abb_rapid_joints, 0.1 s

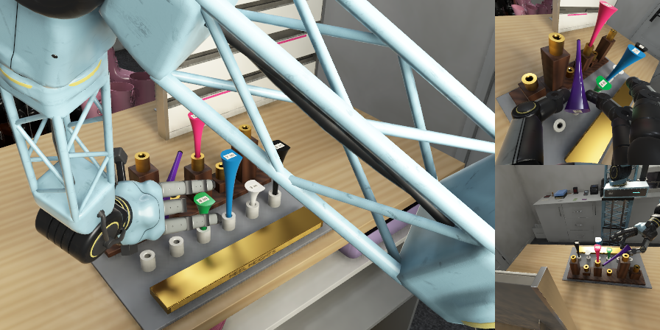R joints -42 50 -19 114 92 -41 53, 744 96 131, 58 -60 -55, -59 -77 22, 25, tips 0 -25 175, 30 95 176, 0 24 178, -30 102 174. Torso joints 667. Camera 34 353 736, 70 -44 -57, -51 -86 3
MoveAbsJ [-42.1,50.2,-18.9,113.6,92.4,-40.6,53.5], vmax, fine, tool0;
g_MoveTo 25.4;
Set_thumb [0.0,-25.0,175.2];
Set_index [30.3,94.9,176.4];
Set_middle [0.0,23.7,177.6];
Set_ring [-30.3,102.2,173.9];
Set_torso [667.0];

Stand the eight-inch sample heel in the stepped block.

MoveAbsJ [-39.6,45.1,-18.3,116.3,89.8,-34.3,58.6], vmax, fine, tool0;
g_MoveTo 10.9;
Set_thumb [0.0,-14.4,171.4];
Set_index [30.3,94.8,176.5];
Set_middle [0.0,6.8,171.7];
Set_ring [-30.3,108.5,169.6];
